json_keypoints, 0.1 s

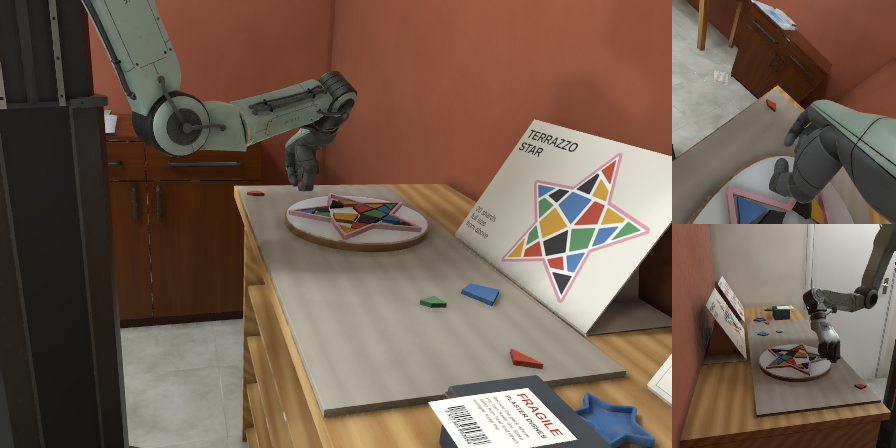R 55 510 66, 1 0 -100, -89 45 -1, 13, tips 22 33 129, 23 79 131, 8 53 89, -14 48 79. Base. Camera 854 -369 409, -58 74 -34, 77 63 7
{"arm": {"points": [53.7, 510.1, 185.5, 69.4, 502.8, 65.6, 39.7, 517.7, 65.4], "thumb": [22.5, 33.3, 128.8], "index": [23.1, 78.6, 130.7], "middle": [8.3, 52.5, 89.2], "ring": [-13.7, 48.0, 79.0]}, "base": [0.0, 0.0, 0.000]}

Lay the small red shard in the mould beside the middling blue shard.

{"arm": {"points": [-10.4, 514.9, 179.1, 4.4, 507.7, 59.1, -25.5, 522.0, 59.2], "thumb": [22.5, 33.1, 128.9], "index": [22.9, 79.0, 130.9], "middle": [8.3, 52.6, 89.8], "ring": [-13.6, 48.1, 79.9]}}
